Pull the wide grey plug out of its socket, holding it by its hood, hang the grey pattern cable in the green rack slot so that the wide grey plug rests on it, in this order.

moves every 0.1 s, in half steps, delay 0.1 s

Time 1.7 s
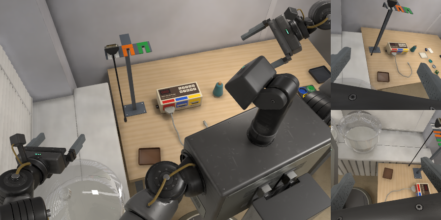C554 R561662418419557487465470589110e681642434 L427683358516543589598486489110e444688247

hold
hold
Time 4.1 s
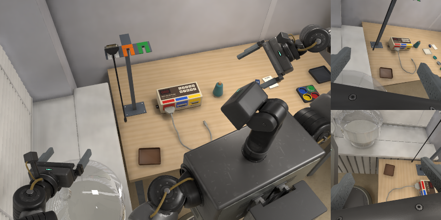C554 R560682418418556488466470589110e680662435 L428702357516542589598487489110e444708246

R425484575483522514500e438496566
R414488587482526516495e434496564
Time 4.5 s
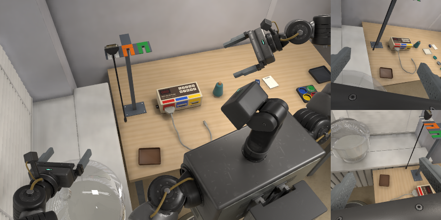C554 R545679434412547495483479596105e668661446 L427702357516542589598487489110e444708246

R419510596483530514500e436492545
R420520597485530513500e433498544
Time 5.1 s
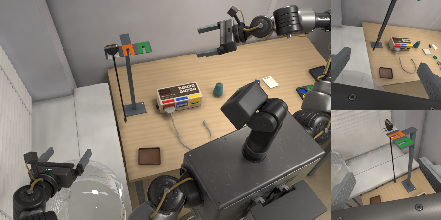C554 R522687461409538514513495599101e648661459 L428702357516542589599487489110e444708246

R438564587488530508500e427524541
R441574585490530506500e426530540
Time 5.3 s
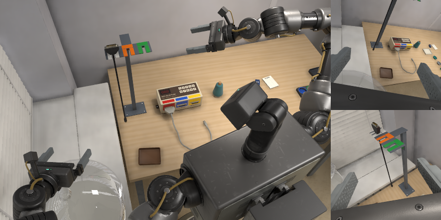C554 R515693470409537521523499597099e641664463 L428702357516542589599487489110e444708246

R446582578490530506500e425534538
R449590573490532506500
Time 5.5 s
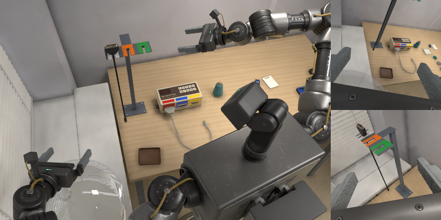C554 R510701478411536529532503595099e633667467 L428702357516542589599487489110e444708246

R454594566490532503500
R457602560490532503496
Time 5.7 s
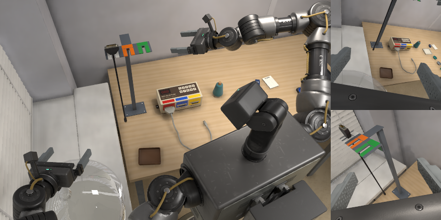C554 R505710484414536537542507591099e626671471 L428702357516542589598487489110e444708246

R465606554491530502500e423548524
R469614547492530499495e423554521
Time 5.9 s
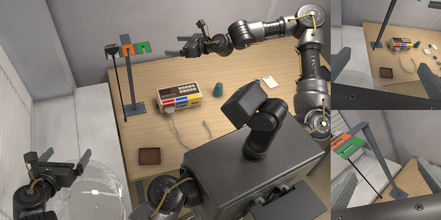C554 R501720489418537544551511586095e619676473 L428702357516542589599487489110e444708246

R474614541492530499500e425556517
R478620532493530498500e421564515
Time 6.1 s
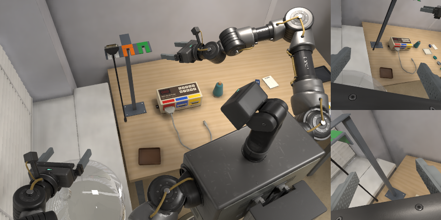C554 R498731493423539550559513580094e611682475 L428702357516542589599487489110e444708246

R483622523493530498500e424564510
R489624515493530495497e425566504
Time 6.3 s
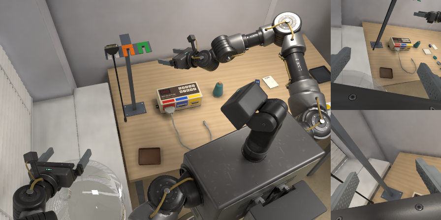C554 R496743496428540557566514573094e604688476 L428702357516542589598487489110e444708246

R495624507493530495500e422572501
R499624498495528494500
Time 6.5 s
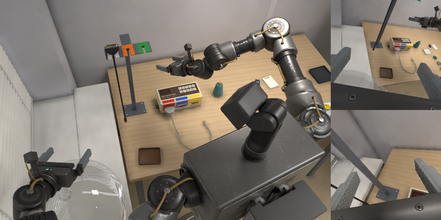C554 R496755497435543563574515566091e597695476 L428702357516542589599487489110e444708246

R504624489496528493500
R508624482495528491497
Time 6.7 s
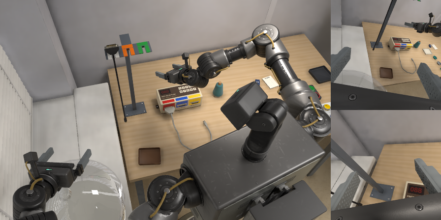C554 R496767496442545568580514559091e590703475 L428702357516542589599487489110e444708246

R512622474495528491500
R517618467497526490500
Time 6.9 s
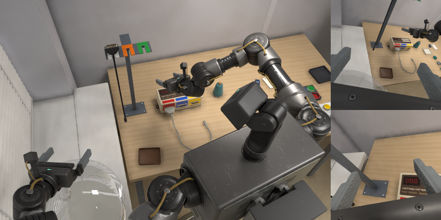C554 R497779494450548572585513551088e584713474 L428702357516542589598487489110e444708246

R520618459497526487500e446622465
R525614452497526487500
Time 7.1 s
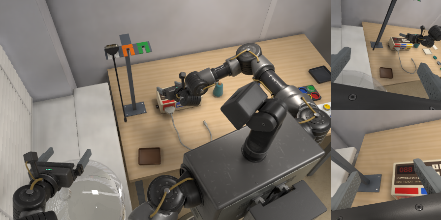C554 R499790490458551575589510544088e580725470 L428702357516542589598487489110e444708246

R525606447497524487500
R527596443497522487497e485644436
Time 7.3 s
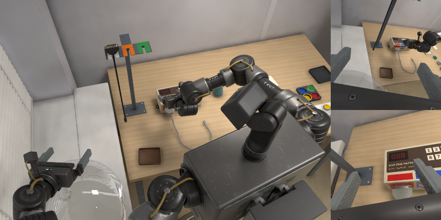C554 R501801485466553578593506536088e576738465 L427702357516542589598487489110e444708246

R525578449498518489500e501630436
R525566458499514490500e512606443
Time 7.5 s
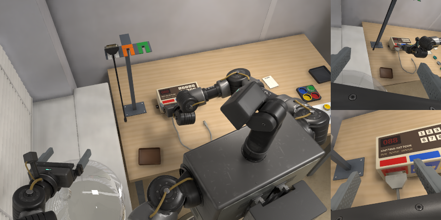C554 R504809480474556579595503530085e575751459 L427702357516542589598487489110e444708246

R516538476500510494500
R507516489
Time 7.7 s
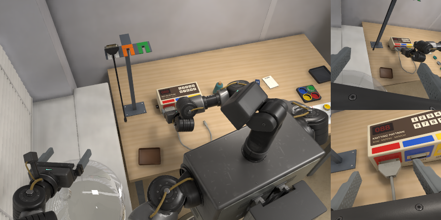C554 R506814477478556580596500526085e576758455 L428702357516542589598487489110e444708246

hold
hold
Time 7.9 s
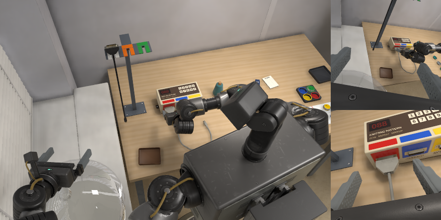C554 R506814477479556580597500526085e576759454 L428702357516542589598487489110e444708246

hold
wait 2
R495520515496500498487
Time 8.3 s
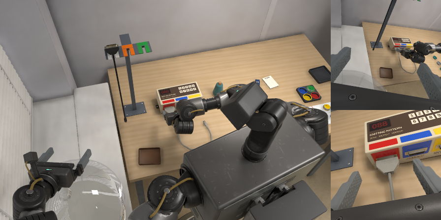C554 R506814477478556580597500526085e576759454 L428702357516542589598487489110e444708246

R490540532492500497500
R490548543492500497500
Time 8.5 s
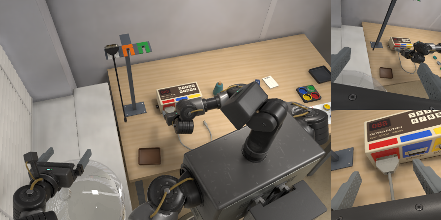C554 R505816478479557579597500526083e574754456 L428702357516542589598487489110e444708246

R491546542492500497500
R490540538
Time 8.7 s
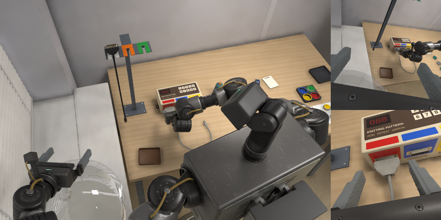C554 R504821483480560578597499526072e571750457 L427702357516542589598487489110e444708246

R490532535
R492524528
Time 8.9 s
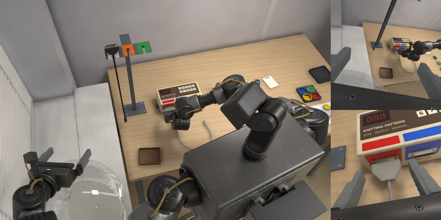C554 R503825486480561577597499525072e569748457 L428702357516542589598487489110e444708246

R495516522498498501500
R496510511
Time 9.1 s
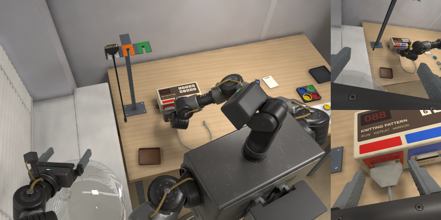C554 R502827489480561577597499525072e569748457 L428702357516542589599487489110e444708246

hold
hold
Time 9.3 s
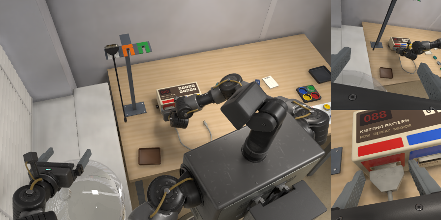C554 R502828490479561576596500526072e569747457 L427702357516542589598487489110e444708246

R500500500500500500460
R501500502500500500460
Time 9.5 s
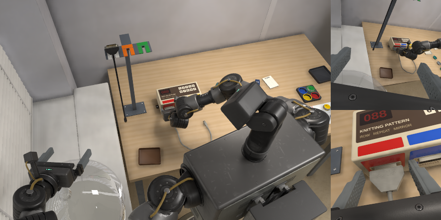C554 R502828490479561576596500526072e569747457 L428702357516542589598487489110e444708246

R501500502500500500460
R500500500500500500460
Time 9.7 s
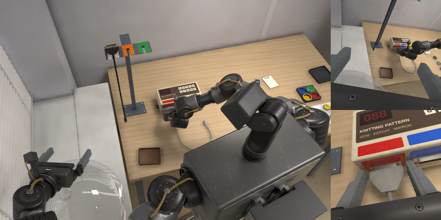C554 R502828490479561576596500526054e569747457 L427702357516542589598487489110e444708246

R500500500500500500490
R500500500500500500490
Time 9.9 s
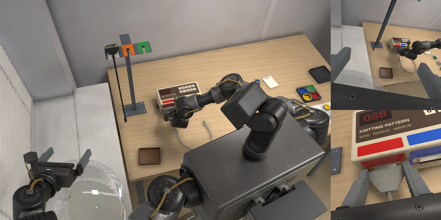C554 R502828490479561576596500526053e569747457 L428702357516542589598487489110e444708246

R500500500500500500490
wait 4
Re508508501
Re525524502
